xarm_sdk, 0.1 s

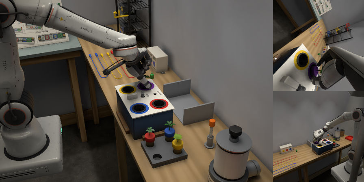R 574 151 142, 49 1 -87, -2 100 0, 28, tips 21 32 177, 22 101 178, 9 61 105, -14 57 94, -31 56 85. Base. Camera 303 -970 800, 17 83 -52, 97 -22 -3
arm.set_servo_cartesian([574.1, 151.3, 141.7, 179.7, 29.4, -179.3])
arm.set_gripper_position(172)
arm.move_thumb(21.4, 32.3, 177.1)
arm.move_index(21.6, 100.9, 178.2)
arm.move_middle(9.2, 61.5, 104.6)
arm.move_ring(-14.3, 57.1, 93.6)
arm.move_little(-30.6, 55.7, 84.7)
base.move(0.0, 0.0, 0.0)

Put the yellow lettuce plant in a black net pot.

arm.set_servo_cartesian([574.4, 149.8, 165.0, 179.7, 29.4, -179.3])
arm.set_gripper_position(196)
arm.move_thumb(21.4, 29.6, 177.1)
arm.move_index(21.6, 103.2, 178.2)
arm.move_middle(9.2, 61.8, 105.3)
arm.move_ring(-14.3, 56.8, 93.4)
arm.move_little(-29.9, 55.2, 84.0)
